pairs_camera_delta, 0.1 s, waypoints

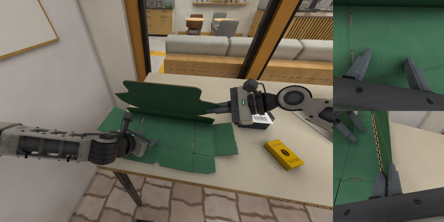R 155 -5 446, -78 12 62, 10 -94 32, 2. L -77 108 510, 39 5 92, 86 34 -38, 61. Base. Head 5 43. Camera 444, 0 -73 -68

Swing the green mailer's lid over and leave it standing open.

R: position x=-10 y=+35 z=-6 rotation rx=+15.4 ry=+0.2 rz=-20.9 grip=-2 | L: position x=-3 y=+8 z=+7 rotation rx=-1.2 ry=-1.0 rz=+0.6 | base forward=+0 left=+0 turn_left=+0.0 | head pan=-1.0 tilt=-0.6
